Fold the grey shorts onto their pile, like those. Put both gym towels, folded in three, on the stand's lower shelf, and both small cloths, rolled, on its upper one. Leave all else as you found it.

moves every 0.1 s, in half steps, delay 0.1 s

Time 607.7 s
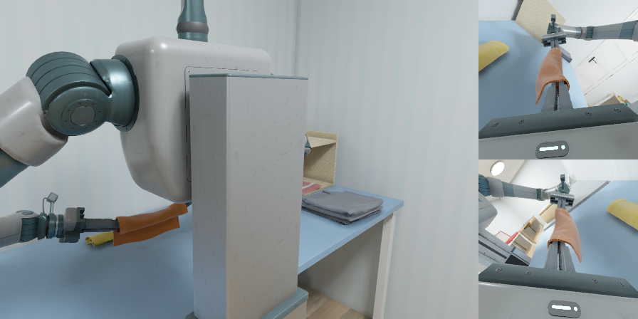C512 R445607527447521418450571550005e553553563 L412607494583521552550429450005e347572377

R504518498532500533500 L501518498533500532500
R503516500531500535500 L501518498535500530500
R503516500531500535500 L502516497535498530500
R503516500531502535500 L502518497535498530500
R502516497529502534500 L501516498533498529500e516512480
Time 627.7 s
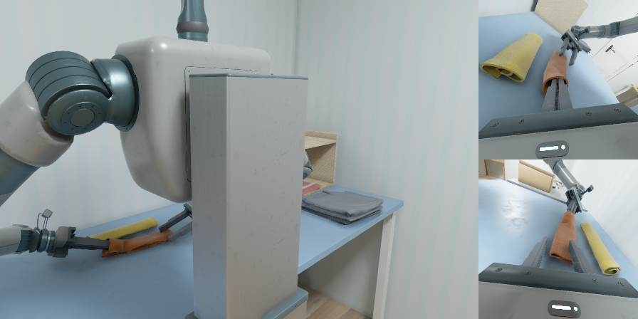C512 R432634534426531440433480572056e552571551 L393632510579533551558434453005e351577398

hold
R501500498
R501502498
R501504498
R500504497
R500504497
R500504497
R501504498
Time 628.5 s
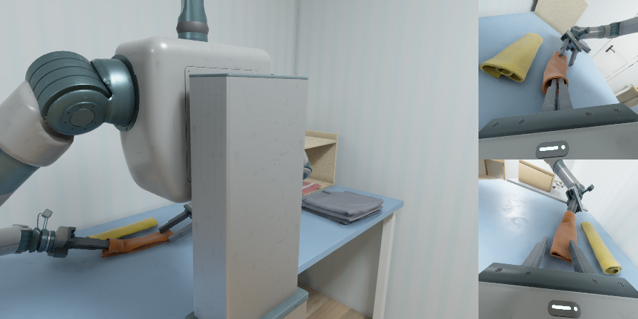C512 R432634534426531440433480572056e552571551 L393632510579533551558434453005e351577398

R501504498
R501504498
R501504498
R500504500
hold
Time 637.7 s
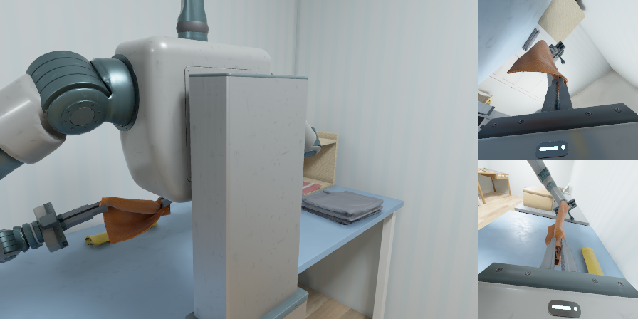C512 R433598520429531436432493573013e561551560 L399589490580476556443441557005e344568376

R509498479 L509490476465500464500
R508498481498498499500 L509492476466500465500
R508498481 L509494476466500465500
R508500481497500498500 L509494476466500465500
R506500479 L509494476466500465500
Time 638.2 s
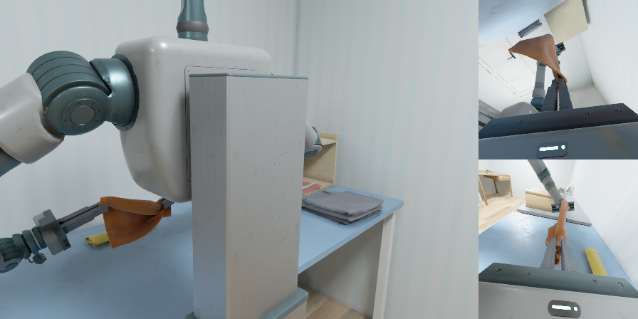C512 R434598516430531435431495572013e562550560 L401588485573472563432473568005e345566369

R509502479498498496500 L509494476466500465500e498486473
R509504479 L509496476466500465500
R509506479 L509496476466500465500
R509506479498498499500e498498503 L509496476466500465500
R509506479497498498500e498498503 L509496476467500464500
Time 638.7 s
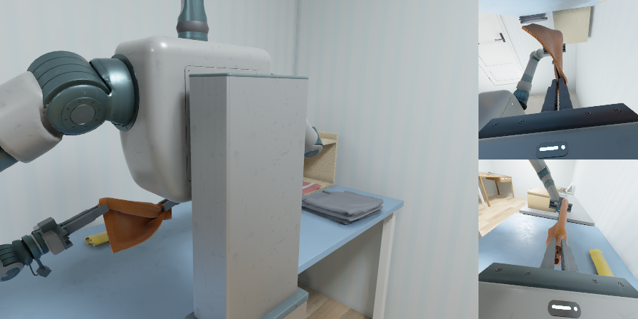C512 R436599512431531434430497571013e562551560 L403587481566472570429507570005e345563362

R509506482 L509494476467500464500
R508506481 L507496478466500465500
R509506482500500497500 L507496478466500465500
R509506482 L509496479466500465500
R509506482 L509496479466500465500
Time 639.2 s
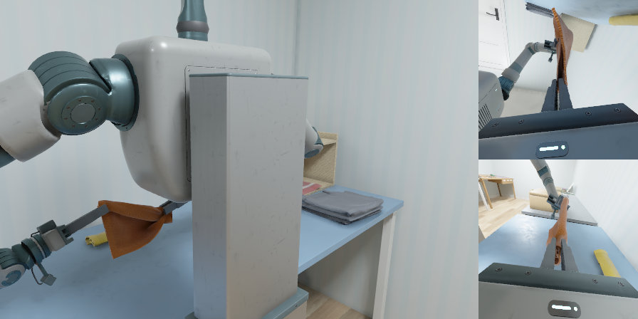C512 R437600508432531433430499571013e562551560 L405586477559474577435541564005e345560355

R509508482 L509498479466500465500
R511508483 L508498481466500465500
R511508483 L508498481466500465500
R511506483 L508498481468500467500
R510506485 L508498481468500467500
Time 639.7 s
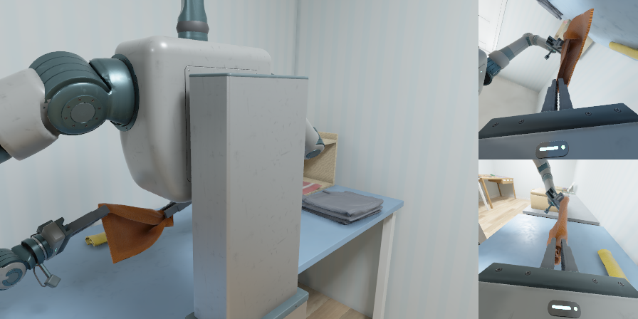C512 R439602505432531433430499571013e563551559 L406586473553480582449570550005e345556350

R510506485 L508498483466500465500
R511508486 L508498483467500464500
R511508486 L508498483466500465500
R511510486 L508500483466500465500
R511510486 L508500483466500465500
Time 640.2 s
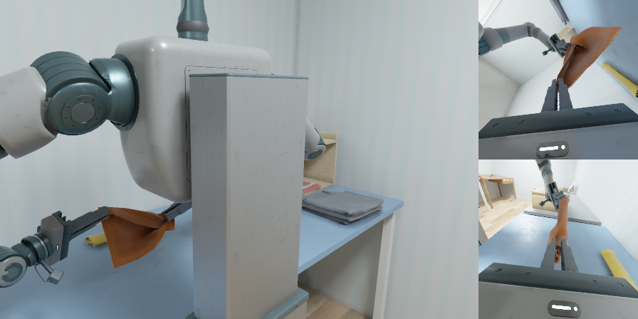C512 R440604502432531433430499571013e564552558 L408586470549488586468590530005e345552345

R510508487 L505500484466500465500
R510508487 L505498484468500467500
R509508489 L506498487469500468500
L504498488477500477500
L502498494
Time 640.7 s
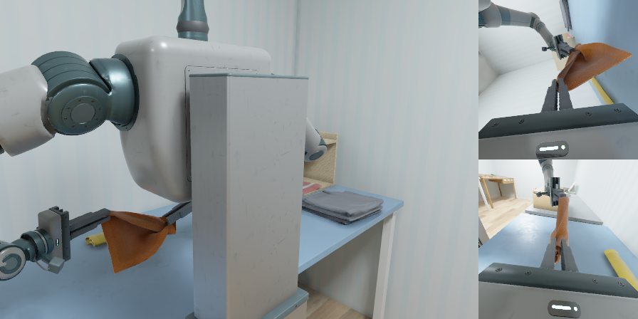C512 R442605499432531433430499571013e565553557 L409587467548497588491599508005e344547342

hold
hold
hold
hold
hold
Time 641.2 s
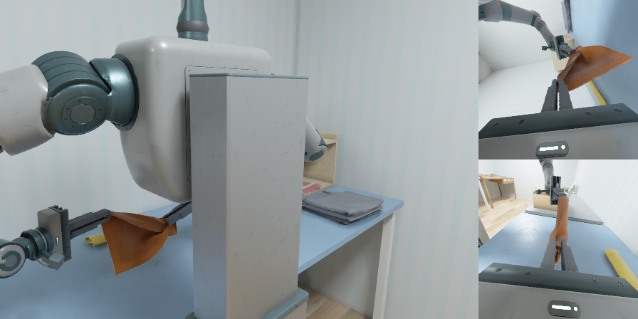C512 R442606499432531433430499571013e565553557 L410587467548499588495600504005e344546342

hold
hold
hold
hold
R504498501 L500494497
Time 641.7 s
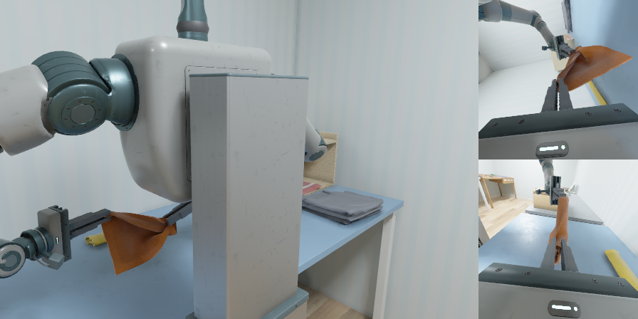C512 R442606499432531433430499571013e565553557 L410587467548499588495600504005e344546342

R504488501e499488502 L500486497e498486503
R503472500e499472502 L500470497e498470503
R503454500e499454502 L498452499e498454503
R503440500e499442504 L498436499e498442499
R504434501e499438504 L498432499e500440497
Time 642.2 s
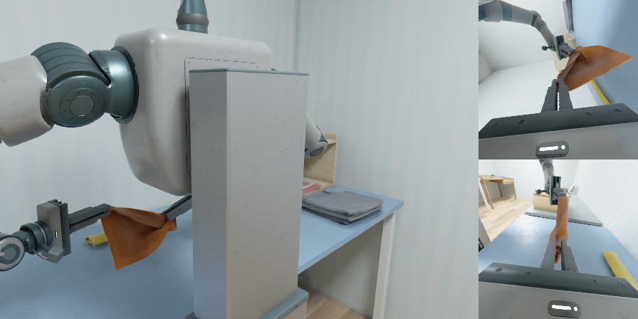C512 R442601499432531433430499571013e565549557 L410582467548499588495600504005e344542342

R504438501e499440504 L500436497e498442499
R504444501e499446502 L500442497e500446500
R503450500e499448502 L500446497e500448500
R503450500e497448500 L498446499e500448500
R503448500e497446500 L498444499e500446500
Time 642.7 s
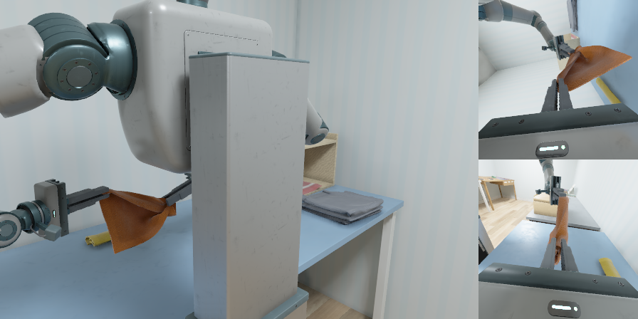C512 R442588499432531433430499571013e565537557 L410570467548499588495600504005e343531341

R503446500e499444502 L498442499e499444502
R504450501e498448499 L500448497e500448503
R504464501e497458498 L500460497e499456504
Re497474498 Le500474503
R503492500
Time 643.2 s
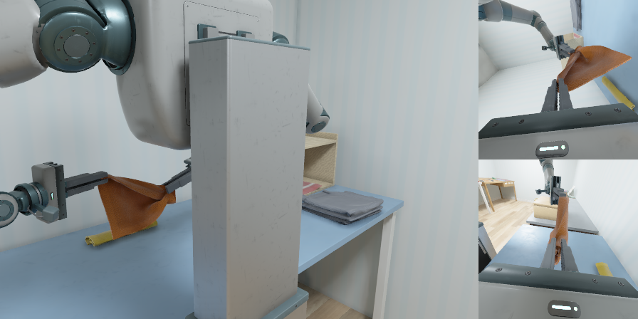C512 R442579499432531433430499571013e565527557 L410560467548499588495600504005e344520342

hold
hold
hold
hold
hold
R504500501500500500510
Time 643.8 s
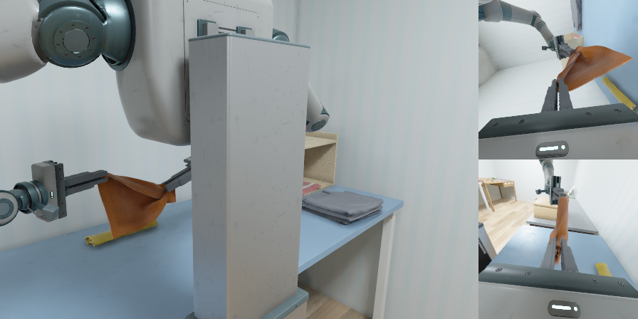C512 R442578499432531433430499571013e565525557 L410559467548499588495600504005e344518342

R504500501498500499505
hold
R501498498
R501498498500500500517
hold
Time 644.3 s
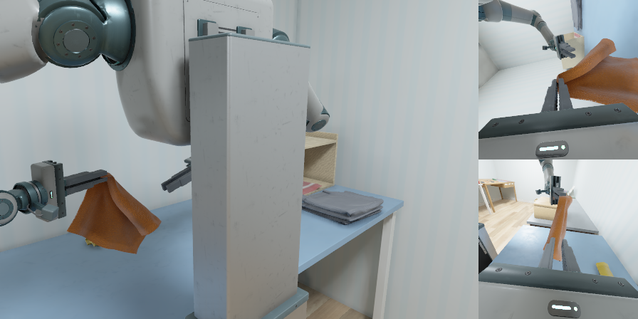C512 R442578499432531433430500571018e565525557 L409559467548499588495600504005e344518342

R501498498
hold
R503498500502500501518
R508496506
R516494512500500500517
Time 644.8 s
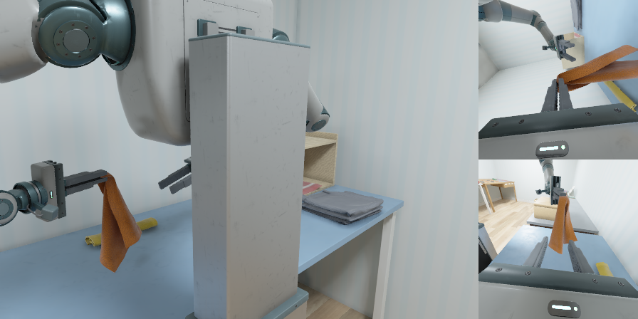C512 R442578499432531433430500571053e565525557 L409559467548499588495600504005e344518342

R524492522
R527492524
R521494519
hold
hold
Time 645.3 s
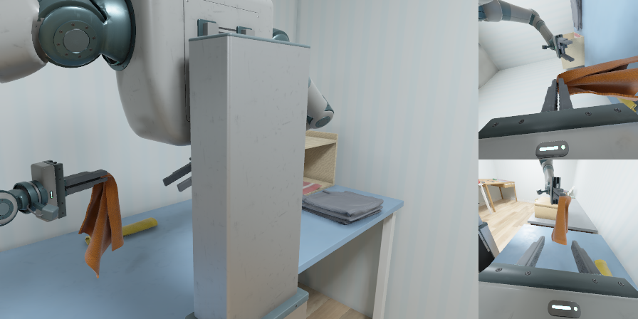C512 R446577503432531433430500571070e569522556 L409559467548499588495600504005e344518342

hold
hold
hold
R507500503 L500496503492498491500
R513502510500500500503 L498496509485498483500
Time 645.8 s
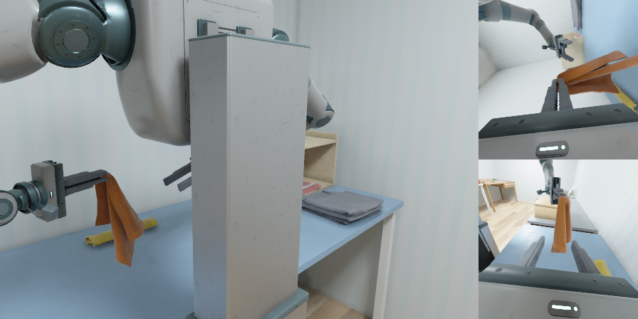C512 R446577504432531433430500571070e569522556 L409559467548499588495600504005e344518342

R518502517 L494496513479498475500
R518502519 L494496513476498473500
R518504519 L494498513474500472500
R518504519 L494498513473500473500
R516504518 L494498513474500474500
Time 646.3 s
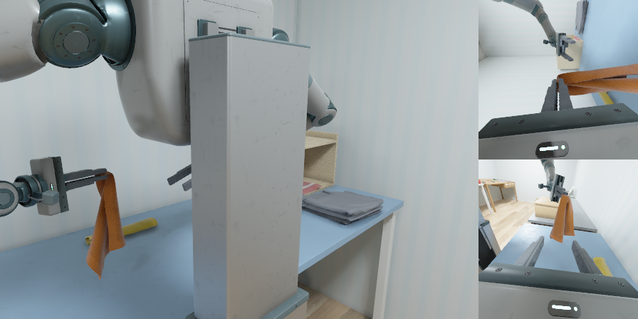C512 R449578507432531433430500571073e571520556 L408559470547504588512599489005e342517343

R516502518500498500503 L494498513474500474500
R518502517 L494498513473500473500
R518502519 L494498513473500473500
R518504519 L494500513473500473500
R516502518 L494498513473500473500
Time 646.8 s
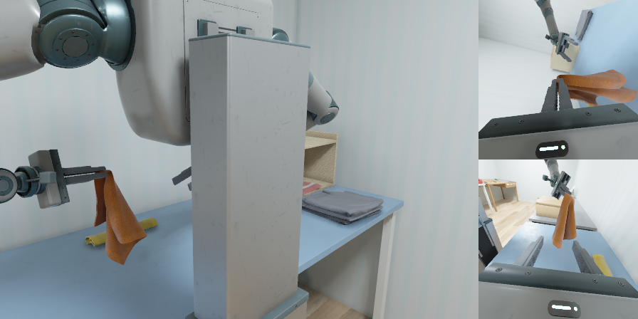C512 R453579511433531432429500571076e573518556 L407559473548512587530591471005e339514346

R516502518 L494498513473500473500
R516502518500500500503 L494498513473500473500
R519504518 L493500515474500474500
R518504517 L492500514474500474500
R519504518 L492500514473500473500
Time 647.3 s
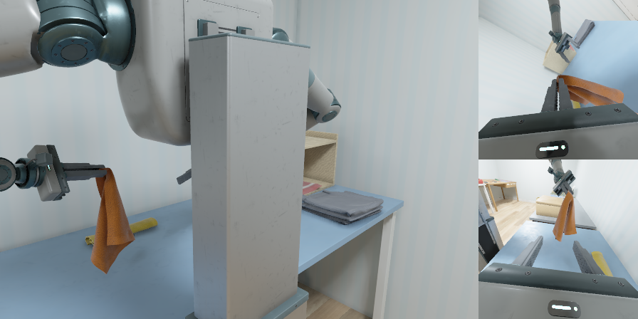C512 R456580515433531432429500571079e575517555 L405559476551519584546576455005e335509352

R516502518 L493500512473500473500
R518502519 L494500513473500473500
R516502518 L496500512473500476500
L497498507481500482500
L499498504
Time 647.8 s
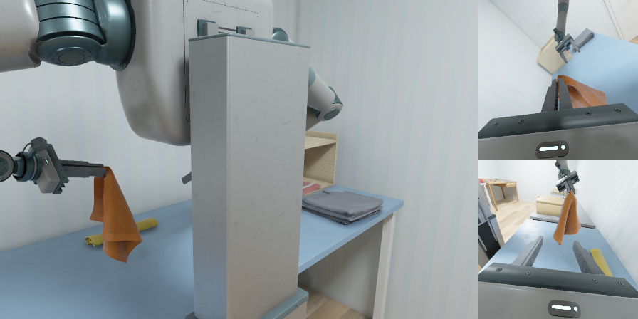C512 R459581520433531433429500571079e576515555 L403559479555524580558557442005e329501361

hold
hold
hold
R501498498
hold
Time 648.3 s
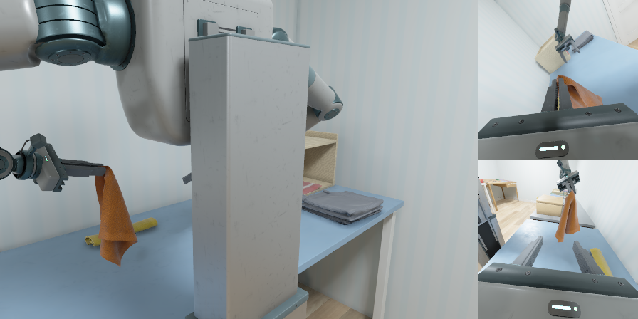C512 R460581520433531432429500571079e576515555 L403559480556525579560553440005e328499364

hold
hold
hold
L504498498
hold
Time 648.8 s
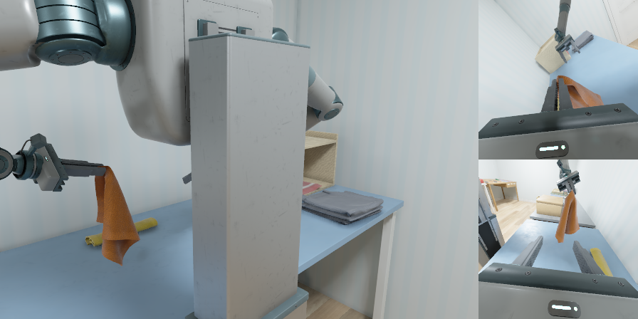C512 R460581520433531432429500571079e576515555 L403559480556525579560554440005e328499364

hold
hold
hold
hold
hold
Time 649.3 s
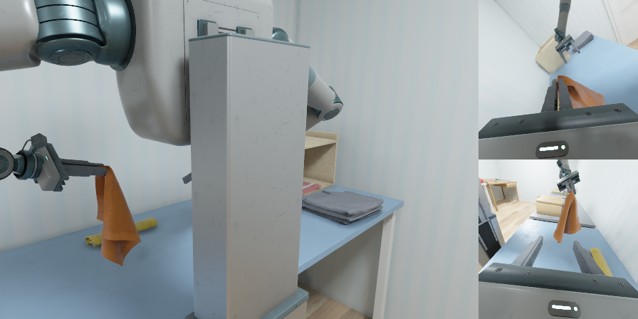C512 R460581520433531432429500571079e576515555 L403559480556525579560554440005e328499364

hold
hold
hold
hold
hold
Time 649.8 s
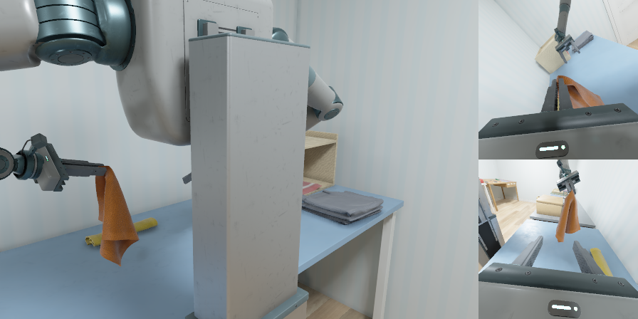C512 R460581520433531432429500571079e576515555 L403559480556525579560554440005e328499364

hold
hold
hold
hold
hold
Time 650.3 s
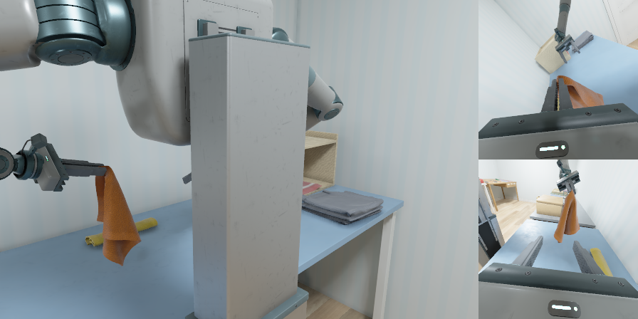C512 R460581520433531432429500571079e576515555 L403559480556525579560554440005e328499364

hold
hold
hold
hold
hold
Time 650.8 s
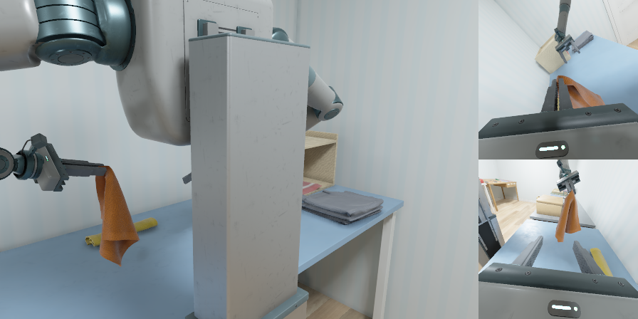C512 R460581520433531432429500571079e576515555 L403559480556525579560554440005e328499364

hold
hold
hold
hold
hold
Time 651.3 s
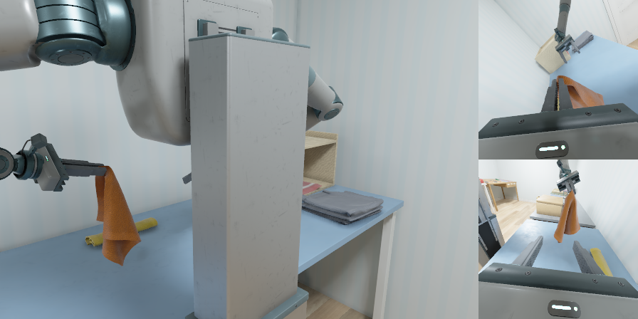C512 R460581520433531432429500571079e576515555 L403559480556525579560554440005e328499364

hold
hold
hold
hold
hold
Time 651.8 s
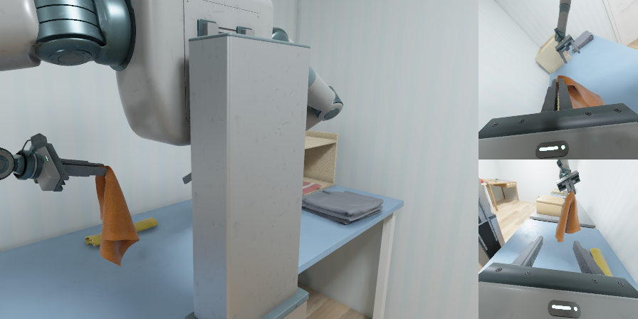C512 R460581520433531432429500571079e576515555 L403559480556525579560554440005e328499364

hold
hold
hold
hold
hold
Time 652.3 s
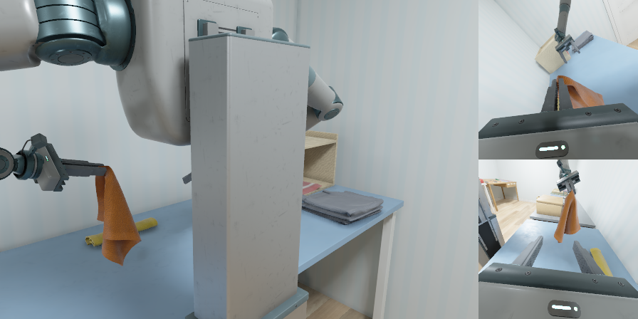C512 R460581520433531432429500571079e576515555 L403559480556525579560554440005e328499364

hold
hold
hold
hold
hold
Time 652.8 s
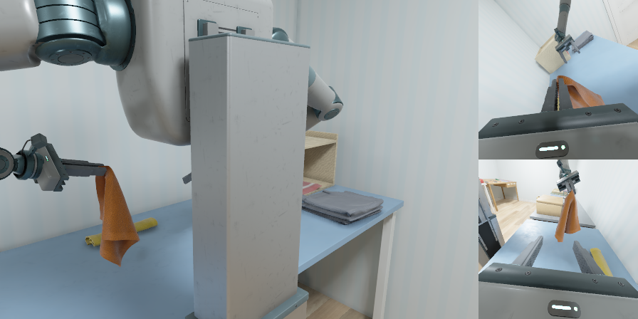C512 R460581520433531432429500571079e576515555 L403559480556525579560554440005e328499364

hold
hold
hold
hold
hold
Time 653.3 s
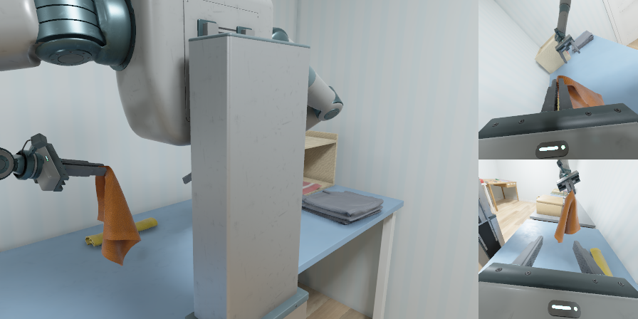C512 R460581520433531432429500571079e576515555 L403559480556525579560554440005e328499364

hold
R492516481496510505500
R483532461494518511497
R477544446490526515500
R474546443490530515500
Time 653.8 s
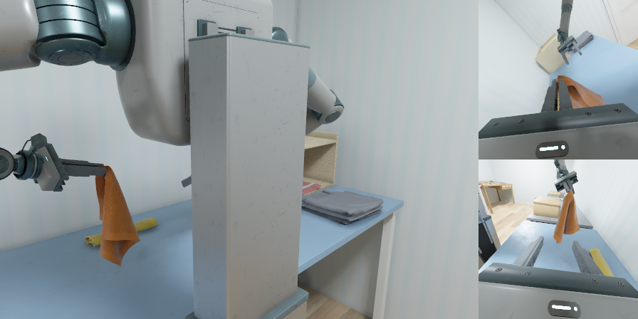C512 R458584517428527436433500574076e577517553 L403559480556525579560554440005e328499364

R474548443489530517500
R471548443489530517497e511590419
R470548445489532517500e508594407
R467546445489532517500e508596394
R465544444489532517500
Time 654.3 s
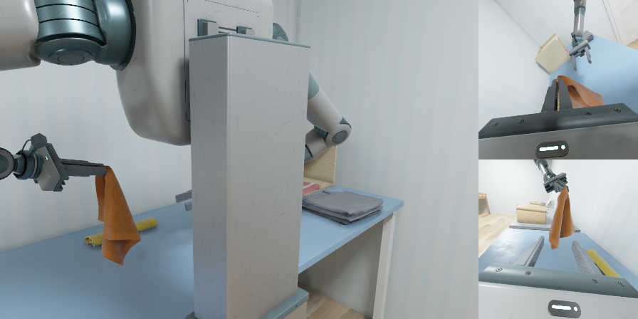C512 R452594505414512451451499587073e579535538 L403559480556525579560554440005e328499364

R461540446491530518500
R456536447492528517500
R452534448495528516496
R449532449495528516500
R447530448496528517500
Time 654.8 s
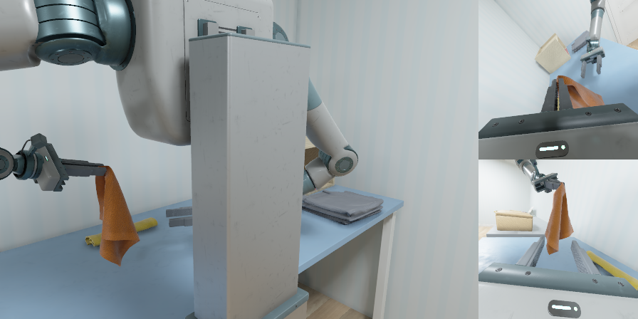C512 R443602495405498470470500595069e578555513 L403559480556525579560554440005e328499364

R446528449496526517500e450574342
R448524453496526517500e443564337
R463518466e455544377
R482510481498510506500e475522432
Re490506477
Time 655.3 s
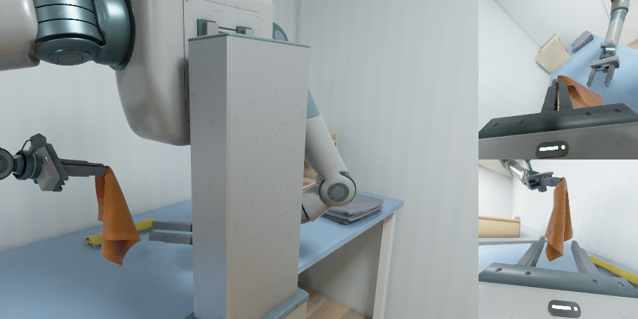C512 R433607485402487486486500599069e569569482 L403559480556525579560554440005e328499364

hold
hold
hold
hold
hold
